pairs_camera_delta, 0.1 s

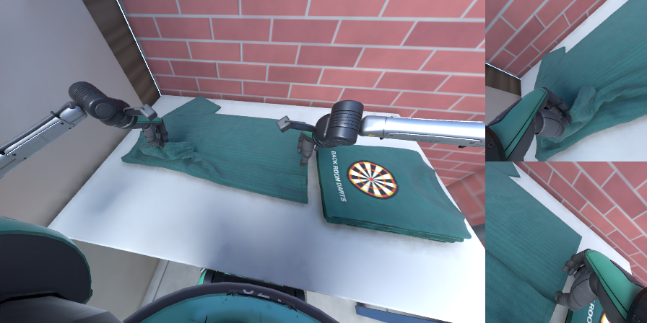R 186 -16 506, 0 67 75, 18 -73 65, 41, tips 15 19 124, 21 74 125, 4 75 125, -13 75 121, -28 77 109. L -271 -53 537, 0 72 69, -18 68 -71, 0, tips 17 -49 121, 21 -60 127, 4 -52 124, -12 -49 122, -28 -51 109. Base. Head 10 45. Camera 1272, -2 -60 -80

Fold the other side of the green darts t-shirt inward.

R: position x=+0 y=+0 z=+0 grip=+1 thumb thumb_x=+0 thumb_y=-1 thumb_z=+0 middle middle_x=+0 middle_y=+0 middle_z=+0 ring ring_x=+0 ring_y=+0 ring_z=+0 little little_x=+0 little_y=+0 little_z=+0 | L: position x=+1 y=+7 z=+8 rotation rx=-0.5 ry=-0.4 rz=+0.3 thumb thumb_x=+4 thumb_y=-31 thumb_z=-21 index index_x=-2 index_y=+30 index_z=-15 middle middle_x=+2 middle_y=+8 middle_z=-4 ring ring_x=+0 ring_y=+0 ring_z=+0 little little_x=+0 little_y=+0 little_z=+0 | base forward=+0 left=+0 turn_left=+0.0
